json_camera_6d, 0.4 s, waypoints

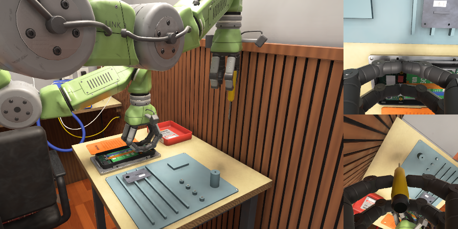R 135 -64 646, 0 94 33, -38 31 -87, 11, tips 19 -14 130, 18 13 131, -18 6 130, -18 -6 130. L -91 108 779, 0 94 33, -84 18 -51, 0, tips 18 7 130, 18 -6 129, -18 -6 130, -18 6 130. Base. Camera 1218, 0 -94 -34
{"right": {"position": [0.135, -0.064, 0.646], "rotation": [0.926, 0.123, -0.356, -0.376, 0.309, -0.873], "gripper": 0.011, "thumb": [0.019, -0.014, 0.130], "index": [0.018, 0.013, 0.131], "middle": [-0.018, 0.006, 0.130], "ring": [-0.018, -0.006, 0.130]}, "left": {"position": [-0.091, 0.108, 0.779], "rotation": [0.538, 0.280, -0.795, -0.843, 0.180, -0.507], "gripper": 0.000, "thumb": [0.018, 0.007, 0.130], "index": [0.018, -0.006, 0.129], "middle": [-0.018, -0.006, 0.130], "ring": [-0.018, 0.006, 0.130]}, "base": [0.000, 0.000, 0.000]}

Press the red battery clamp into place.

{"right": {"position": [0.135, -0.064, 0.646], "rotation": [0.926, 0.122, -0.356, -0.376, 0.309, -0.873], "gripper": 0.000, "thumb": [0.018, -0.006, 0.126], "index": [0.025, -0.001, 0.123], "middle": [-0.018, -0.005, 0.122], "ring": [-0.018, 0.006, 0.122]}, "left": {"position": [-0.091, 0.125, 0.784], "rotation": [0.526, 0.287, -0.800, -0.850, 0.178, -0.496], "gripper": 0.000, "thumb": [0.018, 0.006, 0.129], "index": [0.018, -0.003, 0.128], "middle": [-0.018, -0.004, 0.128], "ring": [-0.018, 0.004, 0.129]}, "base": [0.000, 0.000, 0.000]}
